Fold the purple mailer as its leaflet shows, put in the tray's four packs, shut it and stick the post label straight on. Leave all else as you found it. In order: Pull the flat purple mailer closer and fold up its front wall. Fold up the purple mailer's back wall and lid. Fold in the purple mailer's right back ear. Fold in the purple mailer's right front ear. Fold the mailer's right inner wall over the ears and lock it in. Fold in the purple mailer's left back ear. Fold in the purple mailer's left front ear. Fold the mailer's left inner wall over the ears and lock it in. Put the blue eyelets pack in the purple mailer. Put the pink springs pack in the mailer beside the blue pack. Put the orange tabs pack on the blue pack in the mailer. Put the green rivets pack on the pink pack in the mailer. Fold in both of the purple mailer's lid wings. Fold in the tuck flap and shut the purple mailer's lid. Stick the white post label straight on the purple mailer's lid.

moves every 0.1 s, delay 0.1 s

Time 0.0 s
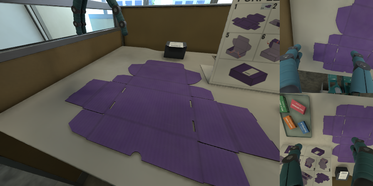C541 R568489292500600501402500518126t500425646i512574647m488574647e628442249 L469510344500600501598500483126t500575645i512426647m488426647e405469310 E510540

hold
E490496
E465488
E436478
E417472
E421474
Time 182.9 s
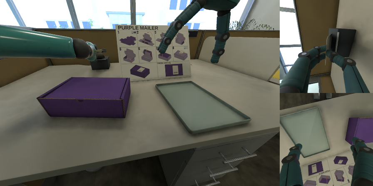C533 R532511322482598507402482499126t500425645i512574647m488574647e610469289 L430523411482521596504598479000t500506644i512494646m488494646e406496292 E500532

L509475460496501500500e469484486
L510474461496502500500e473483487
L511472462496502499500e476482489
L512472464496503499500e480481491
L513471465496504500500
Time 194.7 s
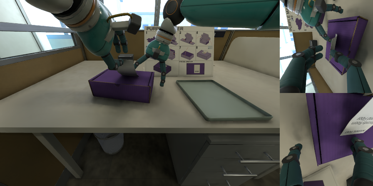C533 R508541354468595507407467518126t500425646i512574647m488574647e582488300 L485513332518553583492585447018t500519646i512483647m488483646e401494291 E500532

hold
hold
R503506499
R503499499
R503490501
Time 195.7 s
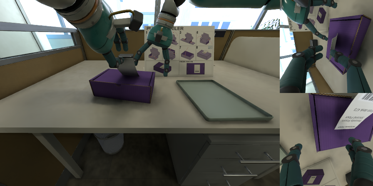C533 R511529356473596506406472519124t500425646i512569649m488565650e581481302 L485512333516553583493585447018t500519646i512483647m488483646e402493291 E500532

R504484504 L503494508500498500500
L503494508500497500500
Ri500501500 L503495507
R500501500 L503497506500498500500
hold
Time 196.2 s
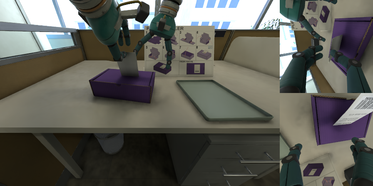C533 R512523357473596506406473519126t500425645i512574646m488574647e581477303 L487508337513553584495585447018t500519646i512483647m488483646e406491294 E500532

L501500501
hold
hold
hold
hold
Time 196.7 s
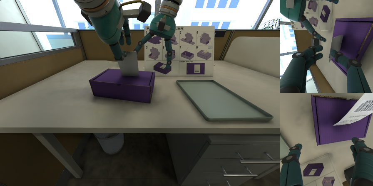C533 R512523357473596506406473519126t500425645i512574647m488574647e581477303 L487508337512553584496585447018t500519646i512483647m488483646e407491294 E500532

L500500499
hold
L500500499
hold
hold
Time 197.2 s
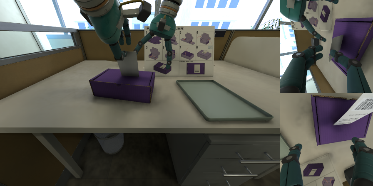C533 R512523357473596506406472519126t500425645i512574647m488574647e581477303 L487508337512553584496585447018t500519646i512483647m488483646e407491294 E500532

hold
L498506492
L497512485
L496514483e497508495
L497514483e497508495
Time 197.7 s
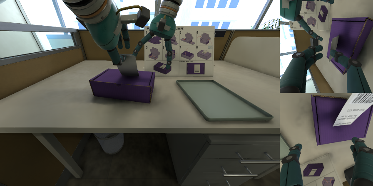C533 R512523357473596506406472519126t500425645i512574647m488574647e581477303 L486511333512553584496585447018t500519646i512483647m488483646e406494293 E500532

L497516485e497510494
L497518486e497512494
L497519489501500500500e497512493
L499520493502500500500
L501519501503500500500
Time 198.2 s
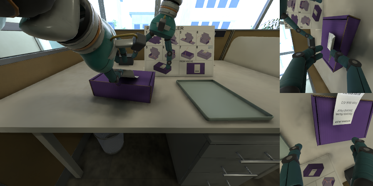C533 R512523357473596506406473519126t500425645i512574647m488574647e581477303 L485520326512552585496585448018t500519646i512483647m488483646e405499290 E500532

L502517509503500499500
L503510514503500499500
L503505516502500500500
L503504516501500500500
L503502514t500506501e500495503
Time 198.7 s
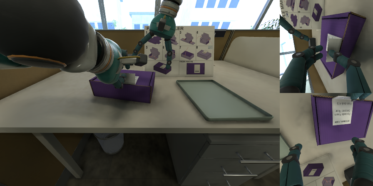C533 R512523357473596506406472519126t500425645i512574647m488574647e581477303 L486526332513547587497588453014t500515644i512483647m488483646e404503288 E500532

L503500513t500506501e501494504
L503499512e501496503
L501500507501500500500t500499500e500498502
L500499503e499499501
Lt500498500
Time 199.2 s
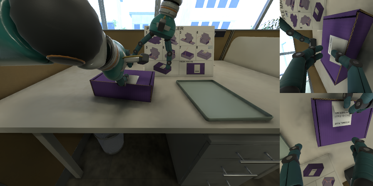C533 R512523357473596506406473519126t500425645i512574647m488574647e581477303 L487527337513547587497588453020t500520646i512483647m488483646e405501289 E500532

hold
R502501498
R511506489500499500500
R521511480
R525514475
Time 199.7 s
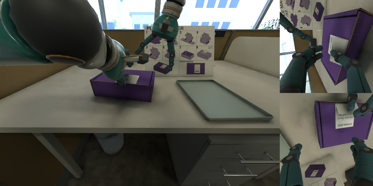C533 R515525354473596506406473519126t500425645i512574647m488574647e584478302 L487526337513547588497588453019t500519646i512483647m488483646e405501289 E500532

R524516475
R517523477
R509529481
R503526489
R501518497
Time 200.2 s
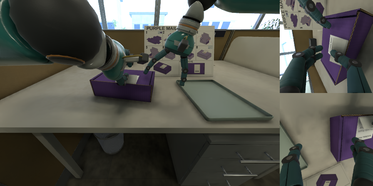C533 R524537342473596505406473518126t500425645i512574647m488574647e598485294 L487526337513547588497588453019t500519646i512483647m488483646e405501289 E500532

R500513500
R500511500
R500509500 L500497499
Rm500498501 L500494498
Ri500497501 L499491498
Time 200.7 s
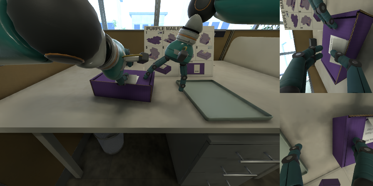C533 R524541342471596506406470518126t500425645i512576646m488577645e599488292 L487526337513547588497588453019t500519646i512483647m488483646e405501289 E500532

Rm500496502 L499490499t500499500
Ri500496502 L500490501
Rm500495502 L500490502
Ri500496502m500495502 L500490503
Ri500495502m500494502 L500491504
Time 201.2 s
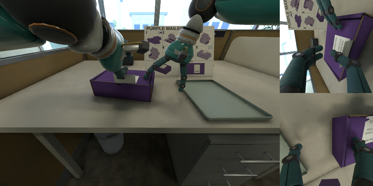C533 R524541342470595506406470518126t500425645i512576646m488576646e600488292 L487520336513547588497588453018t500518646i512483647m488483646e405499291 E500532

L500494503
L500498501
Ri500495502m500494503
hold
L500501499498500500500t500504500i500496500m500496500
L499501492493500501500t500507500i500493500m500493500e501494503
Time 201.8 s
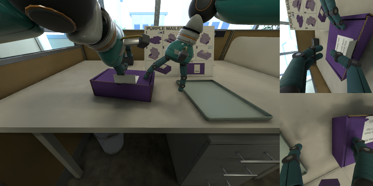C533 R524541342470595506406469518126t500425645i512575646m488575646e600488292 L487518337513546588497588453018t500518645i512483647m488483646e405497291 E500532

Ri500495502m500493503 L498500484488501503500e502491505
L497500480485501504500e503492505
Ri500495502 L497502480484501504500e505494505
L498503483483500504500
L498504488484500504500
